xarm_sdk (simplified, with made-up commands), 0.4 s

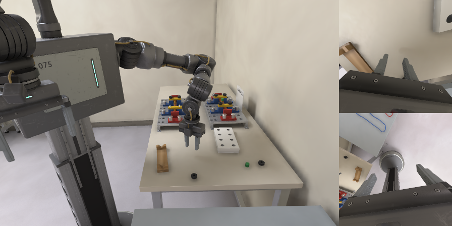R 352 -159 390, 0 -1 -100, 0 -100 1, 110. L 309 385 66, 0 0 -100, 98 21 0, 40. Camera 801 -205 611, -66 61 -43, 70 71 -6
right.set_servo_cartesian([351.6, -159.4, 390.1, 179.7, 0.0, -0.2])
right.set_gripper_position(850)
left.set_servo_cartesian([308.8, 385.4, 66.3, -179.9, 0.2, 102.0])
left.set_gripper_position(313)

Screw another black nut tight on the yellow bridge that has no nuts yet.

right.set_servo_cartesian([352.3, -159.7, 389.6, 179.7, 0.1, -0.3])
left.set_servo_cartesian([383.8, 304.4, 43.8, -179.8, 0.1, 117.3])
